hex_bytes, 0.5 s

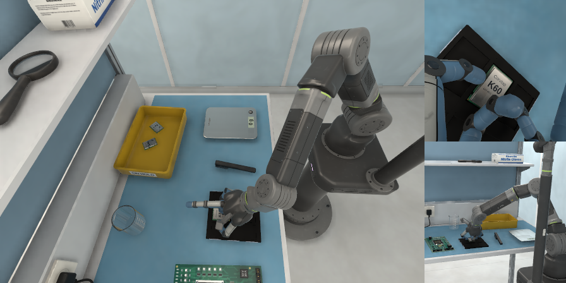R -25 689 187, -56 83 3, 8 2 100, 38, tips 0 -27 132, 115 0 129, 0 27 132, 20 0 94. Camera 1582, -6 82 57, 100 7 0

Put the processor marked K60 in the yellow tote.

7FE805816800800800BF3800800800800800800800800800800800800
